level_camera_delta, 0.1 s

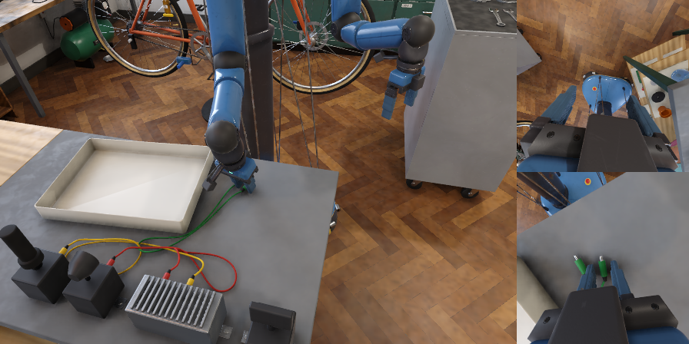R -65 698 697, 16 95 26, 85 0 -53, 30. L 385 592 893, 0 100 0, -79 0 -61, 94. Base. Camera 1573, -3 68 73, 100 4 0

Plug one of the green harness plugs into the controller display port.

R500500500500500500470 L500500500 B500500500
